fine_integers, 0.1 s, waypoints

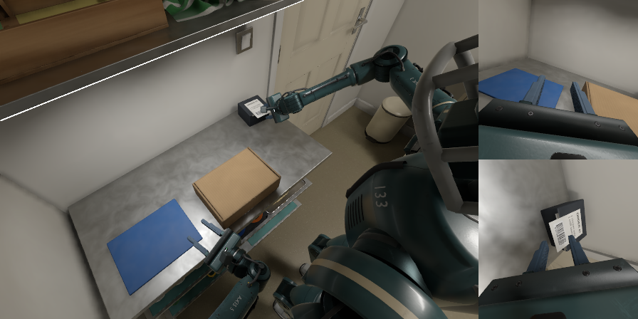R 624 -262 111, 68 -15 -72, 70 -16 69, 40. L 413 291 129, 99 17 -3, 17 -99 3, 51. Base. Camera 166 344 788, 43 -40 -81, -70 -71 -2
62399,-26179,11121,19328,15414,6249,3956,41326,29125,12891,-21771,-2131,-21199,5051,0,0,0

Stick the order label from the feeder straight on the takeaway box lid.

62585,-26299,11102,19359,15437,6256,3956,41317,29159,12860,-21773,-2136,-21200,5051,-3,8,0
